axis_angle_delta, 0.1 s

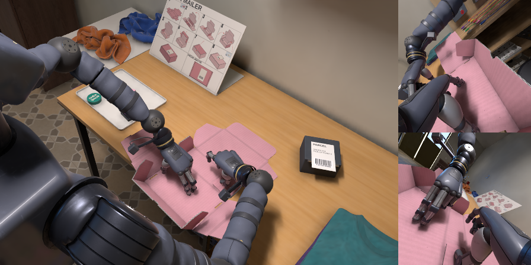R 560 -119 816, 16 39 -91, 33 85 42, 45, tips 14 4 117, 15 85 118, 6 44 74, -10 40 66, -22 39 60. L 465 -34 795, 1 -3 -100, 10 99 -3, 96, tips 15 13 122, 24 -106 124, 6 -107 125, -10 -40 66, -21 -39 59. Base. Camera -72 -449 1752, 58 37 -73, 57 -82 4

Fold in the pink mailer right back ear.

right position: -0.2 -1.7 2.0; rotation: 0.85 0.37 0.37 0.3; gripper: 4.3; thumb: 0.1 0.3 0.0; index: 0.1 0.0 0.1; middle: 0.0 0.0 0.0; ring: 0.0 0.0 0.0; little: 0.0 0.0 -0.1
left position: -0.1 0.0 -1.1; rotation: 0.47 0.68 -0.55 0.7; gripper: 8.9; thumb: -0.3 -0.6 0.1; index: 0.0 0.0 0.0; middle: 0.0 0.1 0.1; ring: 0.0 0.0 0.1; little: 0.0 0.0 -0.1
base: 0.0 0.0 0.0
